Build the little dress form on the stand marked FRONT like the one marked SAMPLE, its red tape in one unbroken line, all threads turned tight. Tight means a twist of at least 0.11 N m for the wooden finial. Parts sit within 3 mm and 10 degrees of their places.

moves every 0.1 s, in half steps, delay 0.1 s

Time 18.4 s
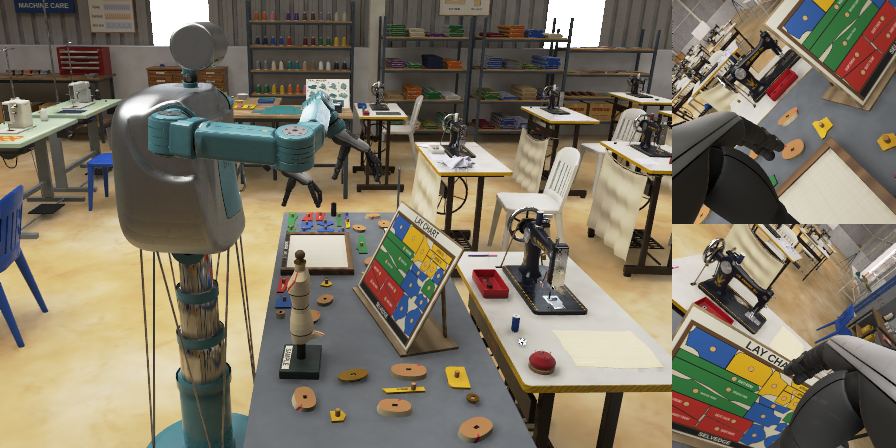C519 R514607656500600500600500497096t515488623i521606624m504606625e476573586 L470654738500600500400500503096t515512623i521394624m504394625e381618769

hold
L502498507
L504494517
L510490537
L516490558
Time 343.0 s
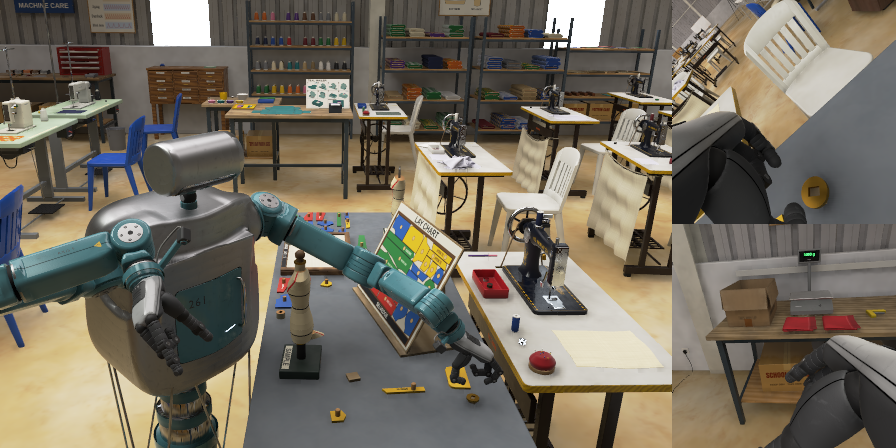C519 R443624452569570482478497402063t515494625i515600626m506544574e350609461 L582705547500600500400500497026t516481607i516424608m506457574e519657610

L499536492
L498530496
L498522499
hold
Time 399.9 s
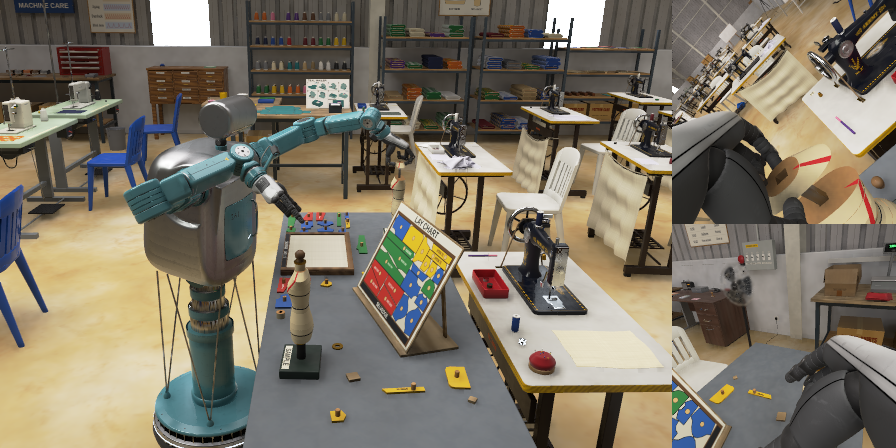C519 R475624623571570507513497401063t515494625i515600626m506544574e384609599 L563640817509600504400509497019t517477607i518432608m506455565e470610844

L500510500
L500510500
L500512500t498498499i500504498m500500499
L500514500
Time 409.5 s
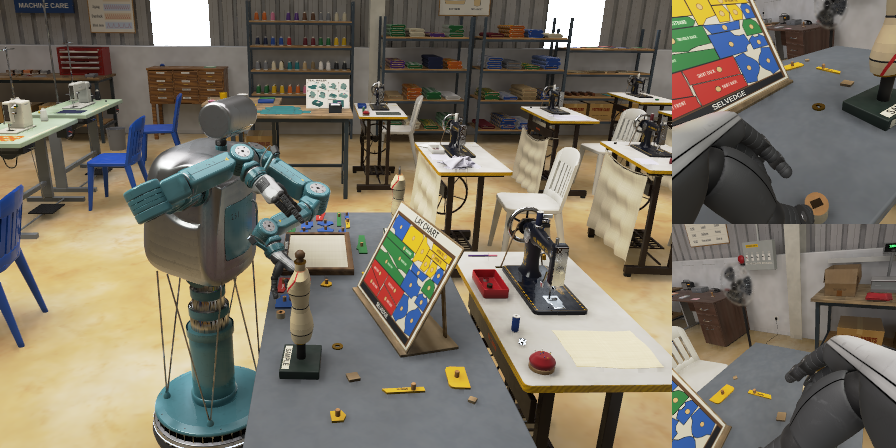C519 R475624623571570507513497401063t515494625i515600626m506544574e384610599 L462699653486582444404501526020t516478624i516430625m506456573e482651747

L494518476e477534491
L494528474e469542490
L494534479e469546497
L496534492e473544504
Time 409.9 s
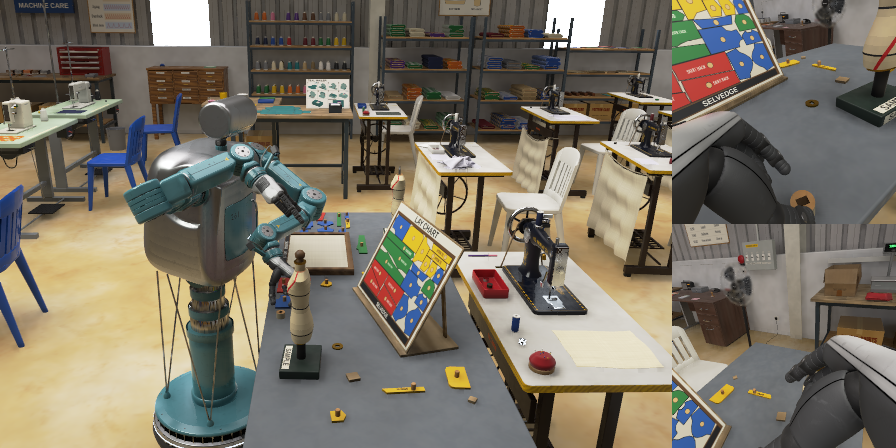C519 R475624623571570507513497401063t515494625i515600626m506544574e384610599 L461703648486582444404501526024t515480625i515426625m506456574e478657745

L497530497e481536507
L500522500e486526507
L500512500e493514505
L500504500e497506503
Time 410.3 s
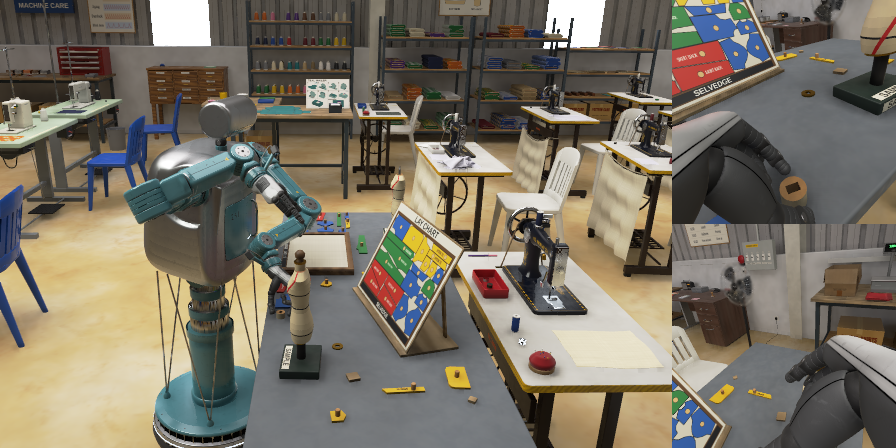C519 R475624623571570507513497401063t515494625i515600626m506544574e384609599 L460710647486582444404501526024t515480625i515426625m506456574e473665746

hold
Lt500496500i500502500
Lt500494500i500505500
Lt500494500
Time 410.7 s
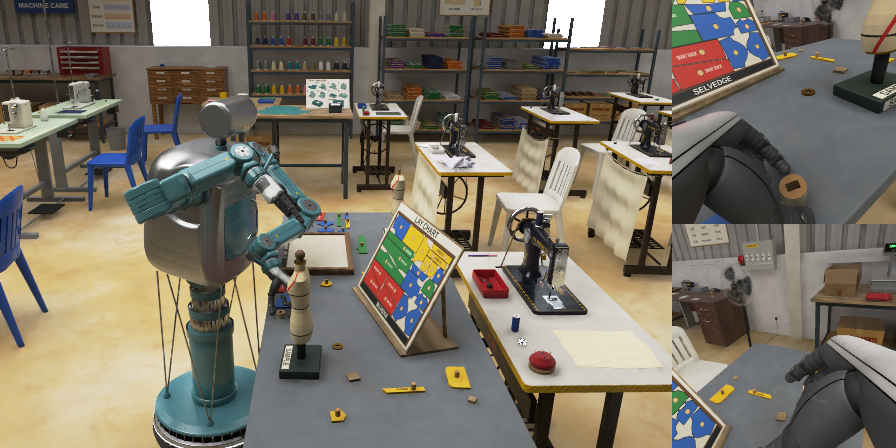C519 R475624623571570507513497401063t515494625i515600626m506544574e384609599 L460710647486582444404501526023t515479625i515426625m506456574e473666746

Lt500495500i500505500
Lt500495500i500505500
Lt500495500i500505500
Lt500495500i500505500
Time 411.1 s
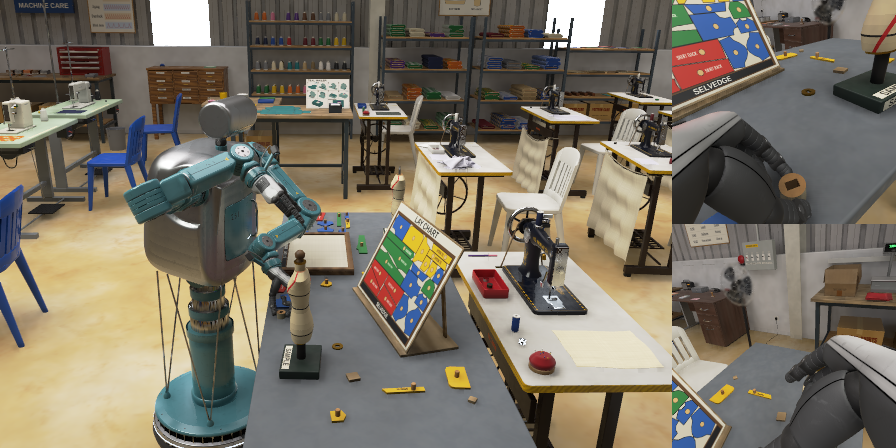C519 R475624623571570507513497401063t515494625i515600626m506544574e384609599 L460710647486582444404501526013t515472625i516432625m506456574e473666746

Lt500497499i500504499m500500499
Lt500492497i501508497m500500497
Lt501488496i502511496
Lm500500497
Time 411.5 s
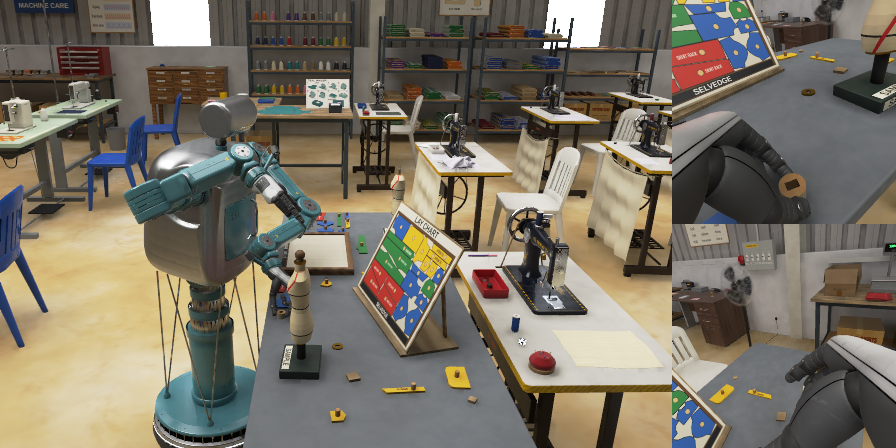C519 R475624623571570507513497401063t515494625i515600626m506544574e384609599 L460710647486582444404501526011t515471625i515434625m506456573e473666746

Lm500500497
Lm500500497
Lm500500497
hold
L500498500i501511497m500500497
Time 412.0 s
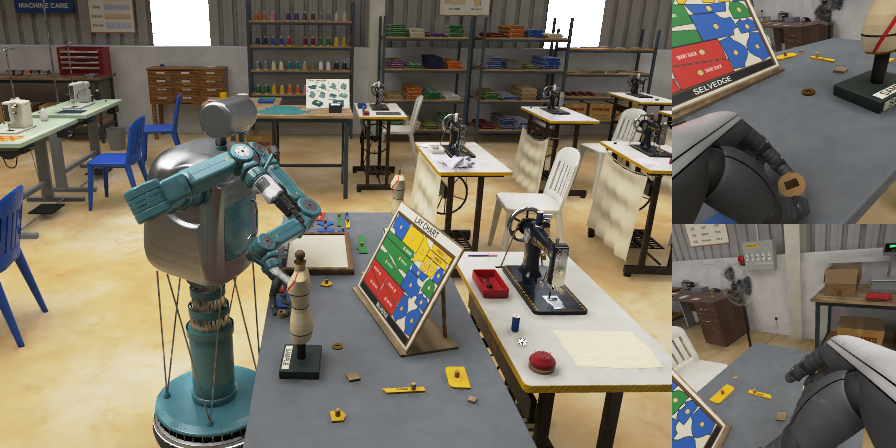C519 R475624623571570507513497401063t515494625i515600626m506544574e384609599 L460710647486582444404501526010t515470624i516434625m507456568e473666746

L502490501
L503476505m500500497e504504508
L513456516e510504519
L525440529
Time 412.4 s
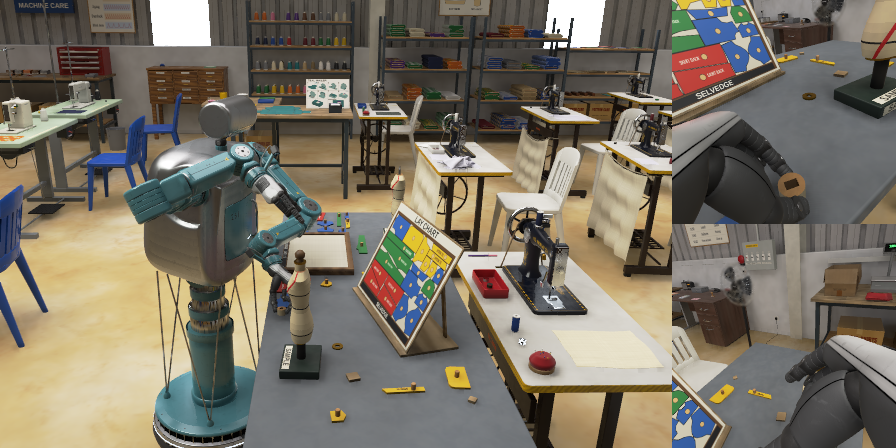C519 R475624623571570507513497401063t515494625i515600626m506544574e384609599 L461706648486582444404501526010t515470624i516434625m507456565e473666747

L538430548m500499498
L548428561
L555432571e555468565
L559436576e551464572
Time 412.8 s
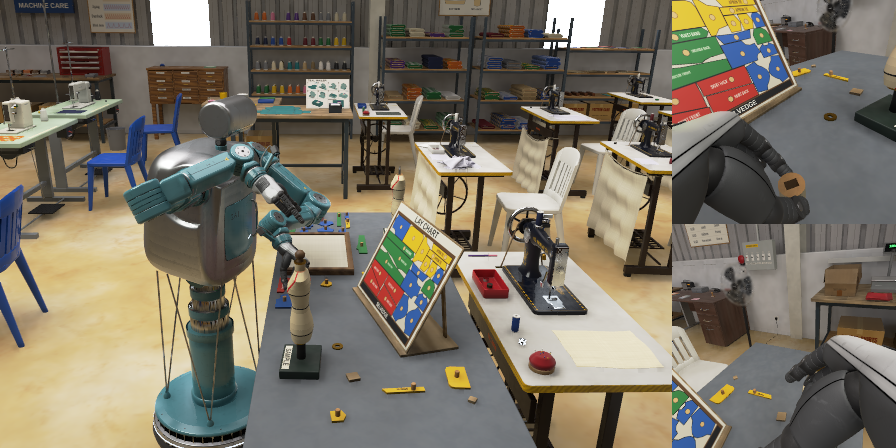C519 R475624623571570507513497401063t515494625i515600626m506544574e384609599 L469692658486582444404502526010t515470624i516434625m507455563e481663756

L559440579500498500500e545466577
L560444580e539466581
L560446580502496501500e534466584
L562446582e526464587
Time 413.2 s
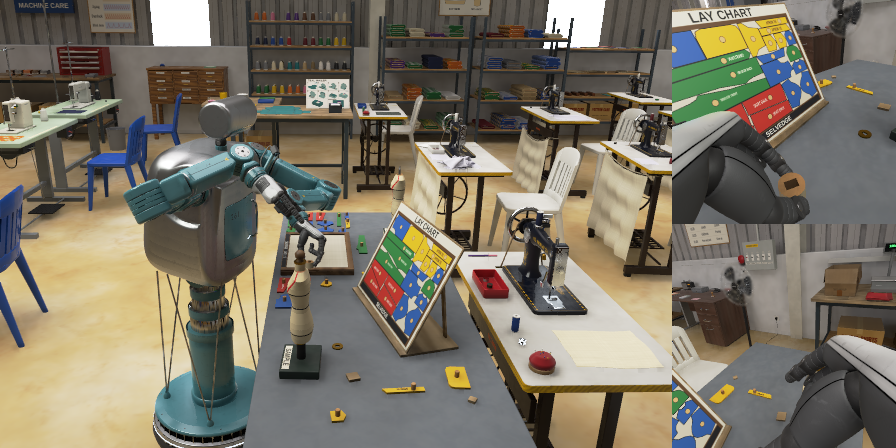C519 R475624623571570507513497401063t515494625i515600626m506544574e384610599 L482679675487582444403502525010t515470624i516434625m507455563e491656772

L561446583500496500500e517464591
L561448583500496500500e512464591
L558450583500496500500e505462590
L558450583500496500500
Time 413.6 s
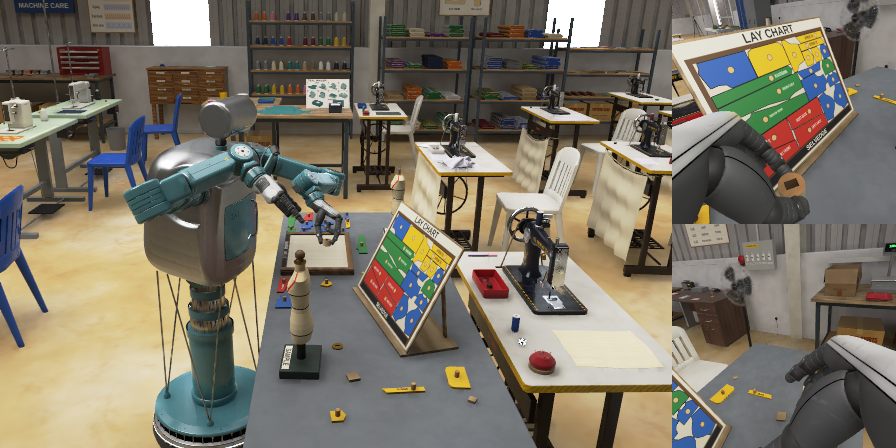C519 R475624623571570507513497401063t515494625i515600626m506544574e384609599 L495668693488582443402501522010t515470624i516434625m507455563e495648791

L559448585500496500500
L559448585500496500500
L557450585502494501500
L557450585503494500500e475460579
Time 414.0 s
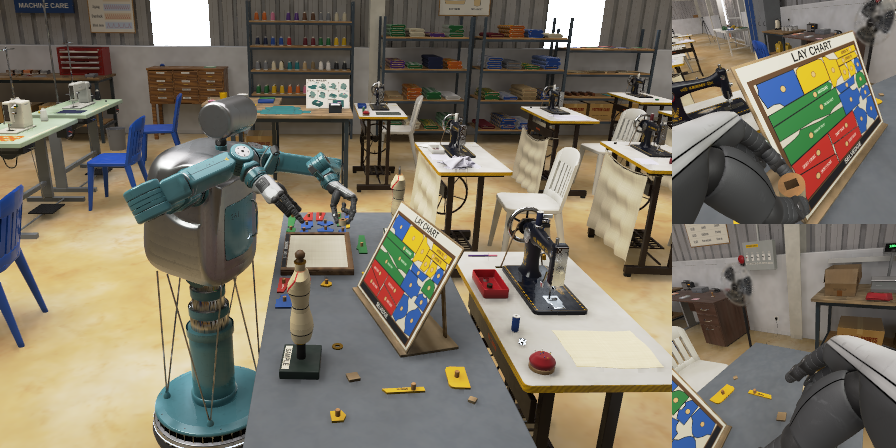C519 R475624623571570507513497401063t515494625i515600626m506544574e384609599 L507657711490581443402502519010t515470624i516434625m507455563e494641811

L558450586500494500500e469460576
L557450588500494500500
L555452589
L554452588500496500500
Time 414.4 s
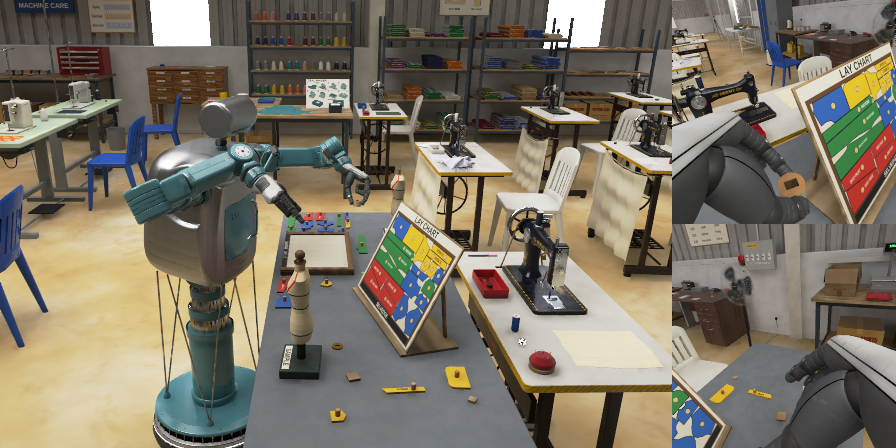C519 R475624623571570507513497401063t515494625i515600626m506544574e384610599 L520646729493582443401502515010t515470624i516434625m507455563e487633827

L553456589500494500500
L554458591500494500500
L554458593500494500500
L553460595500494500500
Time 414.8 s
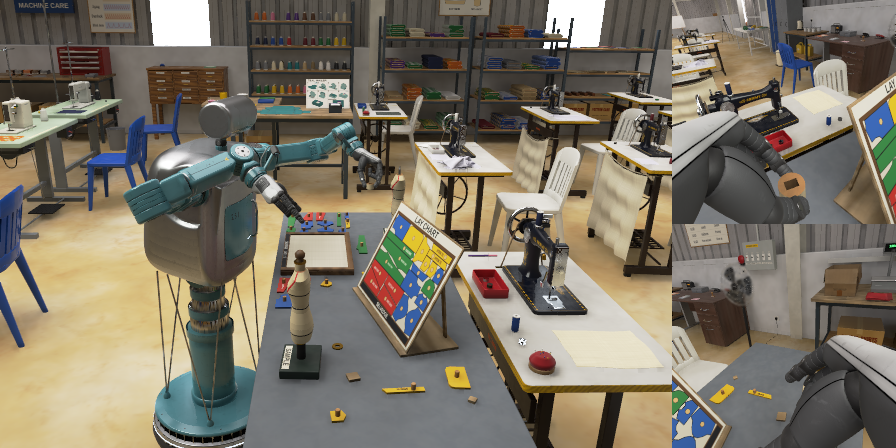C519 R475624623571570507513497401063t515494625i515600626m506544574e384610599 L531637748495582442401501511010t515470624i516434625m507455563e480629838

L550466595501494498500
L550468595501494498500e475484523
L551472598500494500500
L549476600500494500500
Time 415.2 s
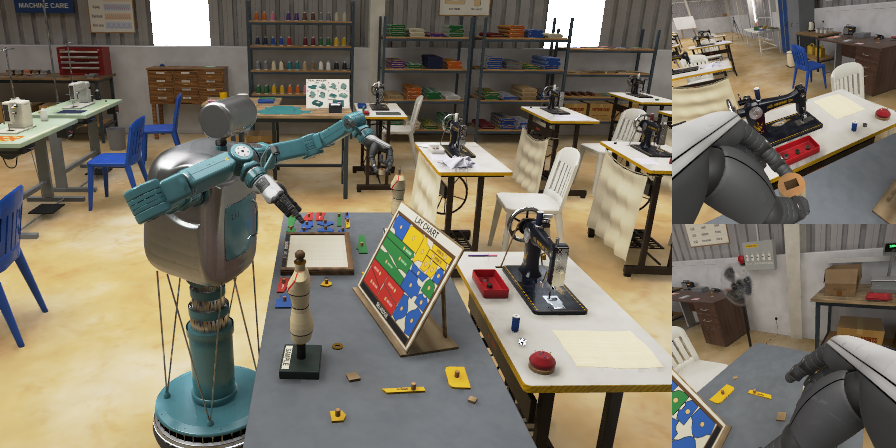C519 R475624623571570507513497401063t515494625i515600626m506544574e384610599 L542629769498582442400502507010t515470624i516434625m507455563e474626843

L548484601502494501500
L545488604503494500500
L544494606501494498500
L544498606500494500500
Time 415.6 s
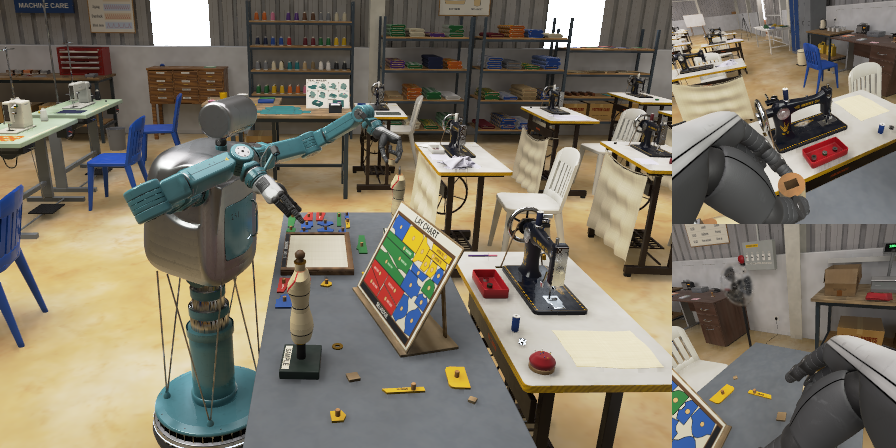C519 R475624623571570507513497401063t515494625i515600626m506544574e384609599 L553626791500582443400502503010t515470624i516434625m507455563e472625845

L543504604500494500500
L539508599
L534512589501496498500
L527514576
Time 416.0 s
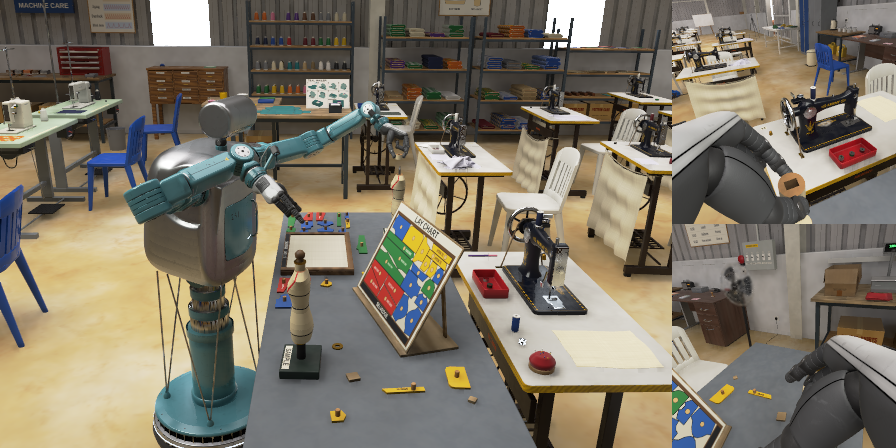C519 R475624623571570507513497401063t515494625i515600626m506544574e384609599 L561627813501582442400502500010t515470624i516434625m507455563e473624844

L518514552
L511512528
L504508511
hold
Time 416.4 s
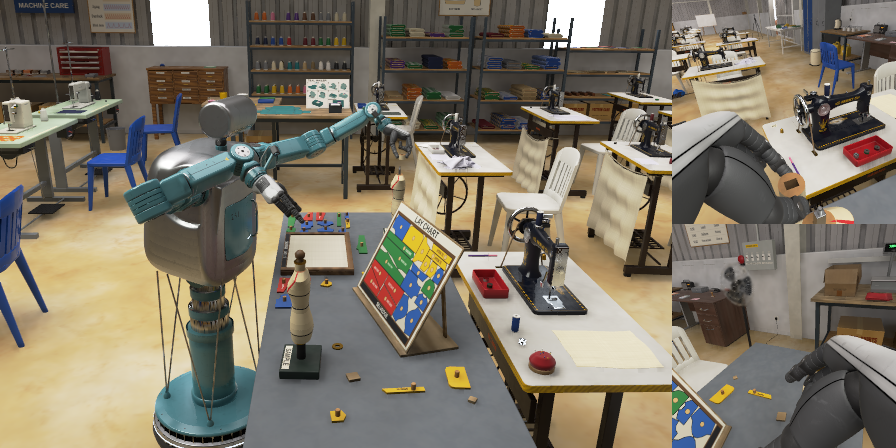C519 R475624623571570507513497401063t515494625i515600626m506544574e384609599 L565629822502582442400502499010t515470624i516434625m507455563e476623842

hold
hold
L498502496
L496504492
L495508485500500503500e491500508
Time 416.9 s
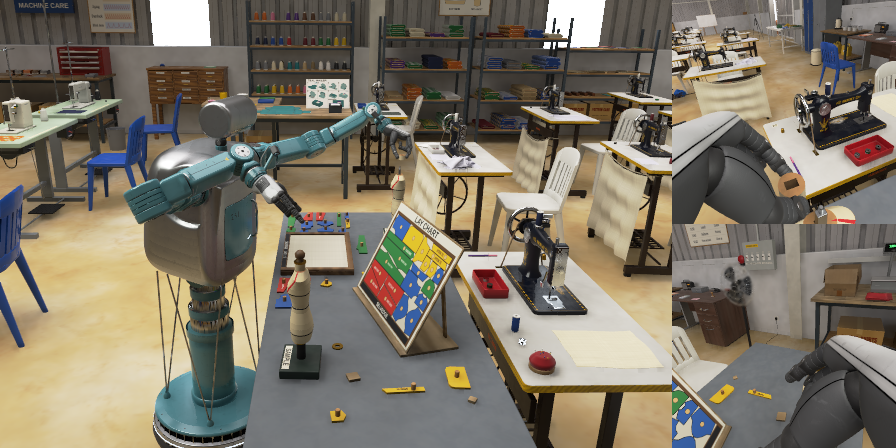C519 R475624623571570507513497401063t515494625i515600626m506544574e384609599 L565630822502582443400502499010t515470624i516434625m507455563e476624842

L493510481
L493512478
L491516477500500503500
L493514484
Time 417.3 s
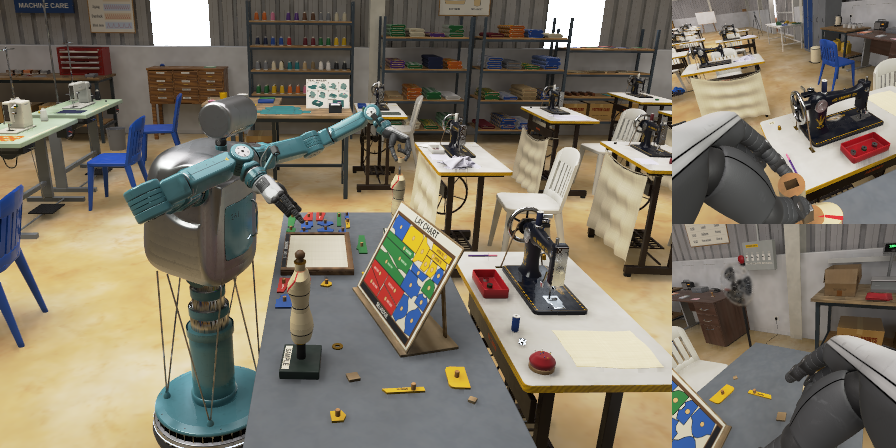C519 R475624623571570507513497401063t515494625i515600626m506544574e384609599 L563632818501582443400501499010t515470624i516434625m507455563e474624844

L496510489
L498508496
L500508500
L500510500
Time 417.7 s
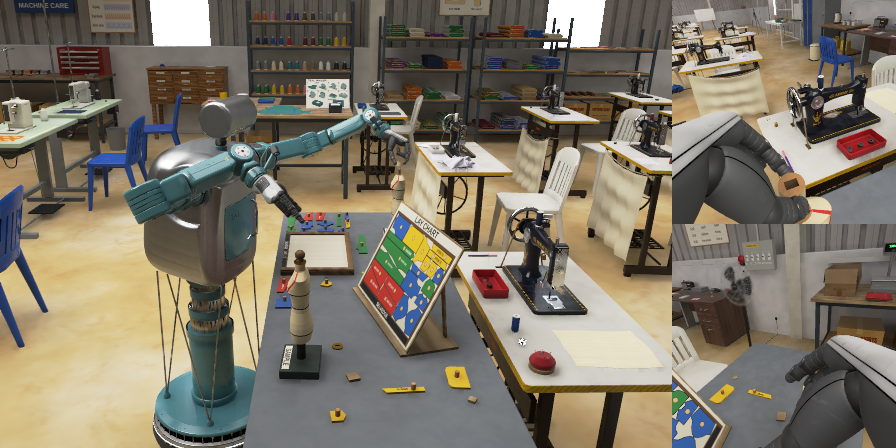C519 R475624623571570507513497401063t515494625i515600626m506544574e384609599 L562634816500582443400500499010t515470624i516434625m507455563e472625845

L500514500
L500516500
L500516500
L500520500
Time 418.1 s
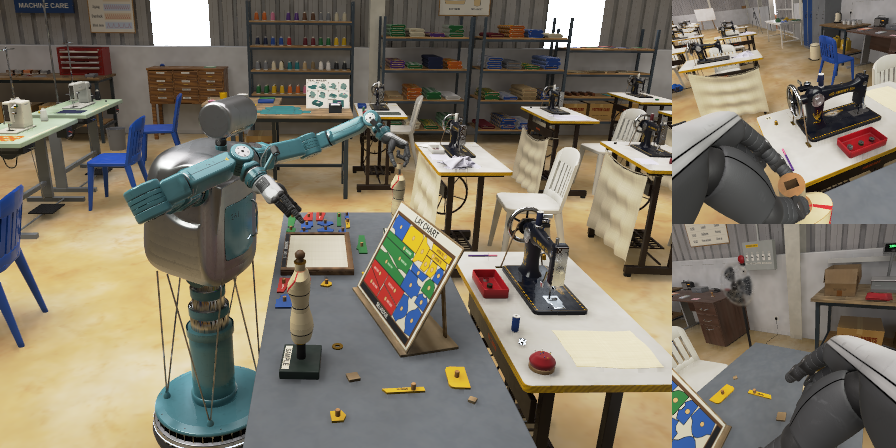C519 R475624623571570507513497401063t515494625i515600626m506544574e384609599 L562637816500582443400500499010t515470624i516434625m507455563e471626846

L500524500
L500524500
L500520500t502492498i501508499
L500510500t500497499i500503499
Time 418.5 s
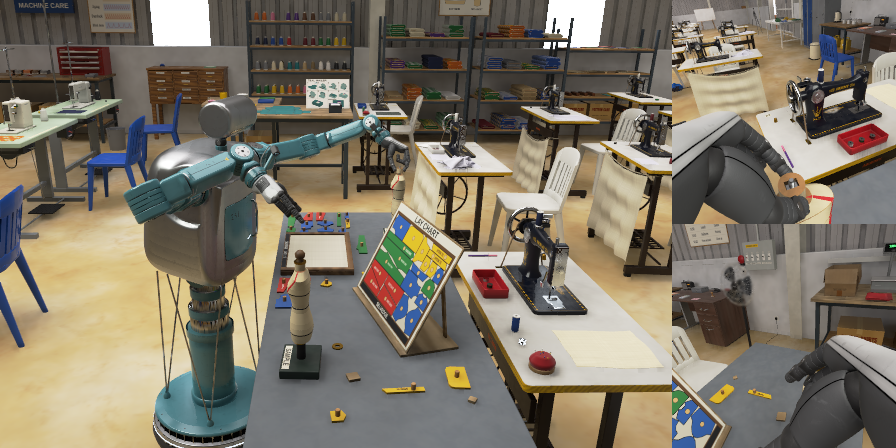C519 R475624623571570507513497401063t515494625i515600626m506544574e384609599 L562642816500582443400500499010t515470624i516434625m507455563e470627847

Lt500501500i500499500
hold
Lt500502500i500498500
Lt500502500i500498500
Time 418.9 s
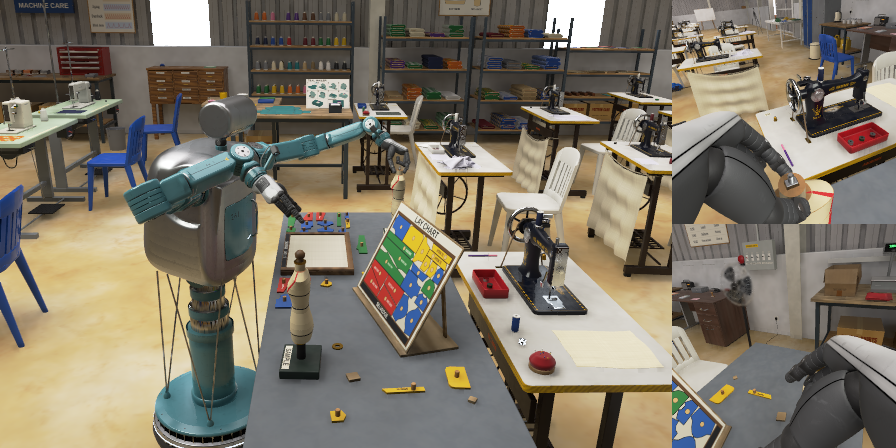C519 R475624623571570507513497401063t515494625i515600626m506544574e384609599 L562643816500582443400500499013t516472624i516433625m507455563e470628847

Lt500503500i500498500
Lt500504500m500501503
L500500500m500501507
Lm500502507
Li500499500m500501507
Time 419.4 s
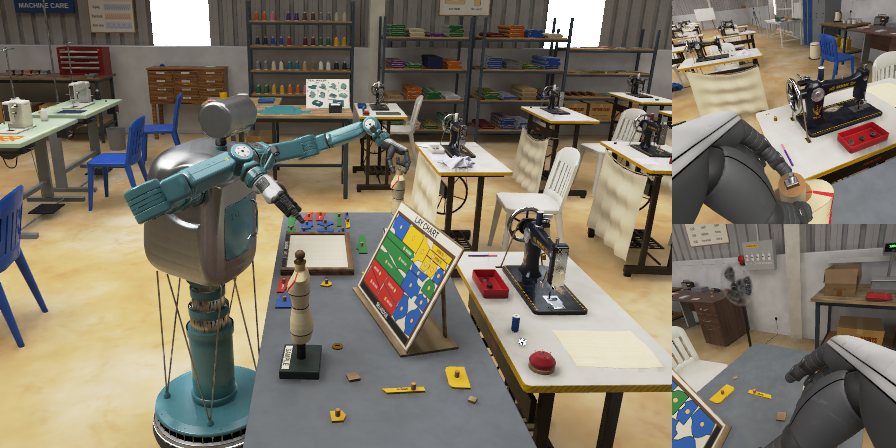C519 R475624623571570507513497401063t515494625i515600626m506544574e384609599 L562643816500582443400500499018t515476624i516430625m507456566e470628847

Lm500500505
Lt500501500
hold
Lm500500501
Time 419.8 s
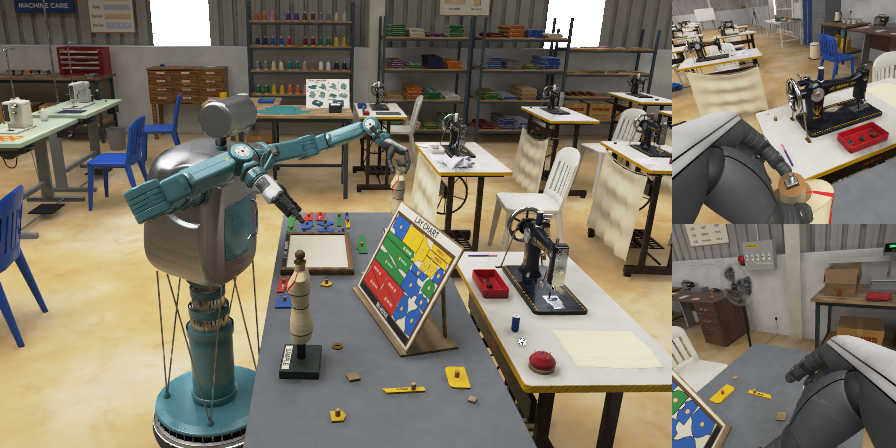C519 R475624623571570507513497401063t515494625i515600626m506544574e384609599 L562643816500582443400500499019t515477624i516429625m507457573e470628847

hold
Rt500499500i500501500
Rt500497499i500503499
Rt500495499i500504499
Rt500495498i500505498
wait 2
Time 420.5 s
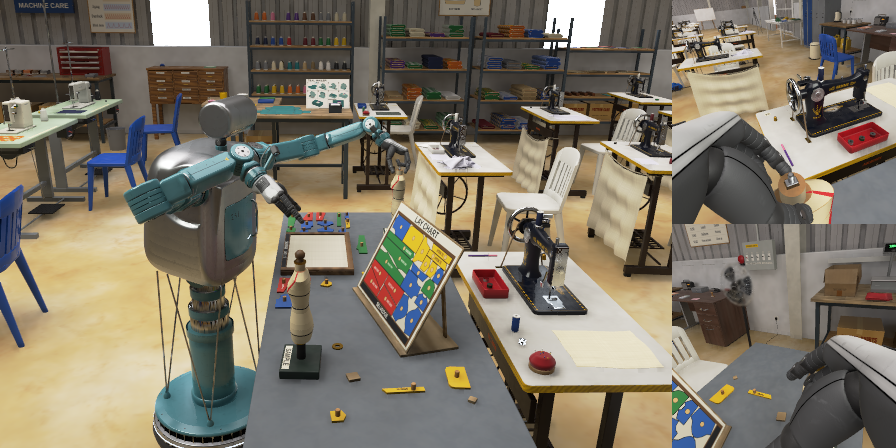C519 R475624623571570507513497401070t515488623i515604624m506544574e384609599 L562643816500582443400500499019t515477624i516429625m507457574e470628847

hold
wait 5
R503508497t500506502i500490502 L500492506
R508520494500498503500t500512502i500485502 L498480509
R518544489499490510500t500514501i500483495 L494458500503500500500
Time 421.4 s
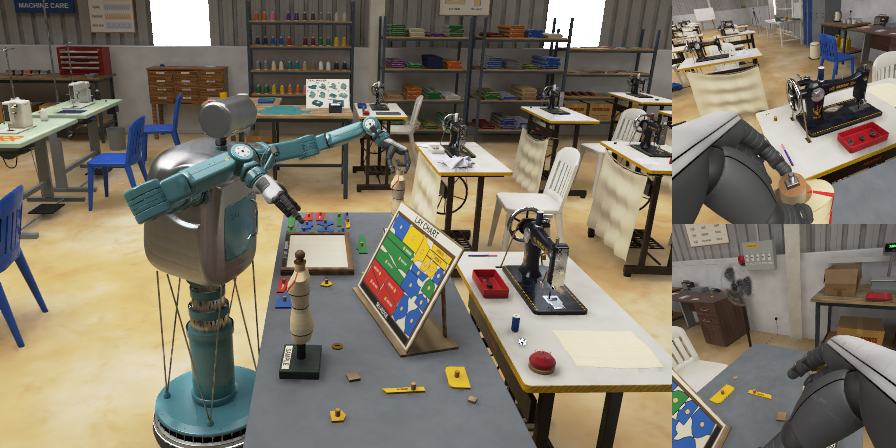C519 R476625623571570507513497401069t515489623i515603624m506544574e384610599 L562642816500582443400500499019t515477624i516429625m507457574e470628847

R526562482497482519500i500487490 L489442485506498500500
R531576479495474525500i501489483 L480434462508498499500
R534584482493470530500t500502497i501491488 L470434440510500501500
R537588484490468531500t500506492i500497493 L460442427512500502500
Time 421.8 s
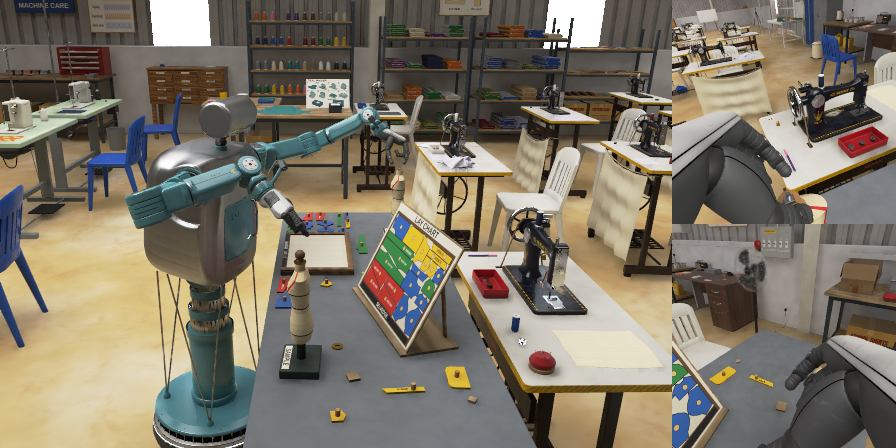C519 R480637620560579514525498403044t515504625i515581614m506544574e385613598 L560632813501584446400500498019t515477624i516429625m507457574e471625846

R540588487487466531500t501511484i501497498e531502503 L453450423512502502500
R540586487486466532500t500510485i500498500e541498504 L446458425508504499500
R537586487484466531500t500506495i500498500e549500505 L439464427506506500500
R537590484483466530500t499500503i500496499m500500499e550508506 L433470430500508500500
